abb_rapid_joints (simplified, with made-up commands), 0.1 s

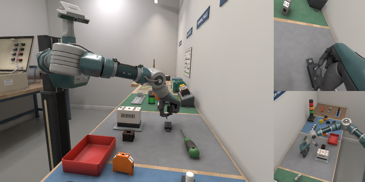R joints 93 37 -105 80 105 -42 -18, 642 -69 42, 0 0 -100, 59 81 0, 0, tips 18 34 106, 19 55 108, 6 43 67, -10 40 60, -22 41 54. Torso joints 595. Base. Camera 713 -770 302, -30 94 -19, 95 30 0
MoveAbsJ [93.1,37.0,-104.7,79.7,105.5,-42.1,-17.9], v10, fine, tool0;
g_MoveTo 0.0;
Set_thumb [18.0,34.5,106.2];
Set_index [19.0,55.1,107.9];
Set_middle [6.5,43.4,67.4];
Set_ring [-10.1,40.4,60.1];
Set_little [-21.5,40.5,54.3];
Set_torso [595.0];
Set_base [0.0,0.0,0.0];

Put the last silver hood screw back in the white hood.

MoveAbsJ [96.0,41.0,-102.1,83.7,111.4,-48.4,-27.4], v300, fine, tool0;
g_MoveTo 0.4;
Set_thumb [18.5,37.6,104.2];
Set_index [19.6,51.5,106.0];
Set_middle [6.5,44.4,66.5];
Set_ring [-10.0,41.3,59.2];
Set_little [-21.4,40.5,53.7];
Set_base [0.0,0.1,0.0];
